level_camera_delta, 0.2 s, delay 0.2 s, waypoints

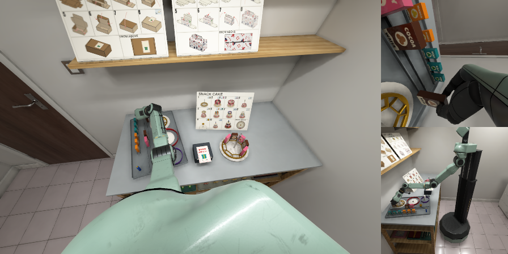R -360 740 701, -9 69 72, -98 8 -20, 4, tips 20 39 148, 22 72 150, 8 53 82, -14 49 73. Base. Head -43 52. Camera 1641, 0 79 62, 100 0 0

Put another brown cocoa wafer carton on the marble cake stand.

R539493485500497498496t501510497i502490497m500500496r500501497 B500500499
